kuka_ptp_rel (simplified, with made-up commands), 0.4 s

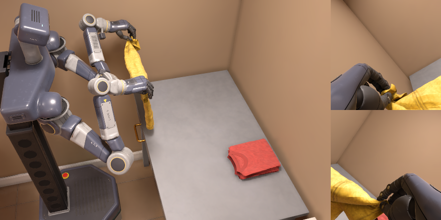R joints 35 70 -36 129 43 -105 38, 458 -140 1210, 47 10 -88, 86 19 48, 0, tips 17 47 122, 27 55 126, 3 50 125, -12 47 122, -27 49 110. L joints -40 84 49 130 -46 -102 -57, 457 265 1210, 47 6 -88, -87 -12 -48, 0, tips 16 -46 121, 20 -61 126, 5 -57 125, -13 -52 122, -27 -54 109. Torso joints 598. Base. Camera 297 -1143 2180, 16 67 -73, 97 -23 0

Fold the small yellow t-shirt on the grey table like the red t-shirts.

R: PTP_REL {A1 5.84, A2 -0.68, A3 -9.40, A4 2.28, A5 -0.34, A6 4.05, A7 5.80}
L: PTP_REL {A1 -1.60, A2 -4.46, A3 4.68, A4 1.96, A5 2.23, A6 1.68, A7 0.04}
